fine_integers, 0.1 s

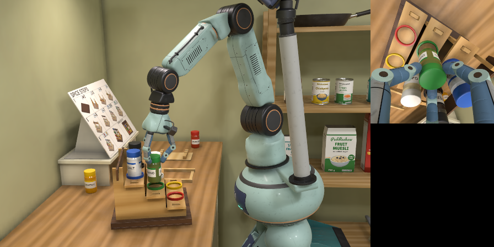R 386 180 1052, 16 -2 -99, 99 -6 16, 39, tips 0 -27 146, 23 14 147, -24 14 146. Base. Camera 428 1373 1445, -12 -97 -23, -99 13 -3
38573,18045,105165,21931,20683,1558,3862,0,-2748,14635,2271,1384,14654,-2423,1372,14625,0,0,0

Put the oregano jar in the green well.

38545,18114,104910,21963,20707,1544,2370,0,-1435,14152,630,374,13846,-749,538,13923,-13,6,-2
